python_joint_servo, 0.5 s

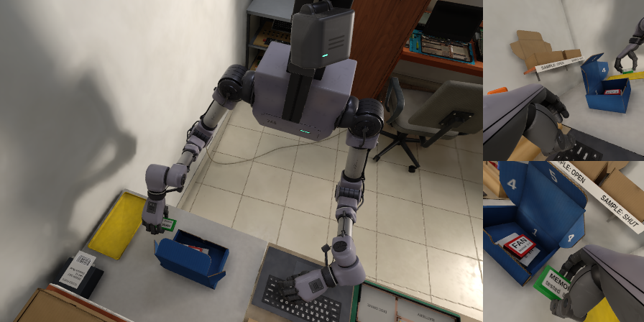R joints 3 26 117 26 -80 4, 483 -356 926, 0 0 -100, 99 14 0, 41, tips 15 18 124, 23 74 125, 5 74 125, -13 74 122, -33 70 109. L joints 9 12 109 62 -71 -24, 522 152 943, 10 -54 -84, -74 52 -42, 29, tips 15 -25 125, 22 -69 126, 5 -69 126, -13 -69 122, -33 -70 109. Torso joints 488. Base. Camera 708 43 1921, -51 -18 -84, -35 94 1
right.servo_j([0.049, 0.452, 2.041, 0.460, -1.392, 0.073])
right.gripper.move(0.041)
right.move_thumb(0.015, 0.018, 0.124)
right.move_index(0.023, 0.074, 0.125)
right.move_middle(0.005, 0.074, 0.125)
right.move_ring(-0.013, 0.074, 0.122)
right.move_little(-0.033, 0.070, 0.109)
left.servo_j([0.162, 0.214, 1.895, 1.075, -1.240, -0.422])
left.gripper.move(0.029)
left.move_thumb(0.015, -0.025, 0.125)
left.move_index(0.022, -0.069, 0.126)
left.move_middle(0.005, -0.069, 0.126)
left.move_ring(-0.013, -0.069, 0.122)
left.move_little(-0.033, -0.070, 0.109)
torso.move(0.488)
base.move(0.000, 0.000, 0.000)

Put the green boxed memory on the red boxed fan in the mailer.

right.servo_j([0.185, -0.032, 1.982, 0.073, -1.533, -0.154])
right.gripper.move(0.026)
right.move_thumb(0.016, 0.030, 0.122)
right.move_index(0.022, 0.068, 0.124)
right.move_middle(0.005, 0.071, 0.125)
right.move_little(-0.033, 0.071, 0.109)
left.servo_j([0.161, 0.212, 1.895, 1.075, -1.240, -0.422])
left.move_thumb(0.015, -0.026, 0.124)
left.move_index(0.023, -0.068, 0.125)
left.move_middle(0.005, -0.068, 0.126)
left.move_little(-0.033, -0.069, 0.109)
